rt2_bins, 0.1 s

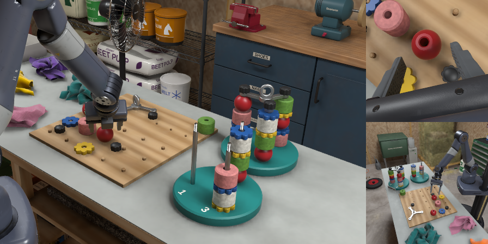R 444 259 75, 16 58 -80, 97 -26 0, 67. Base. Camera 49 -909 719, 43 78 -45, 88 -47 4

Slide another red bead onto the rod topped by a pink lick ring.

0 130 134 121 128 128 128 99 128 128 128
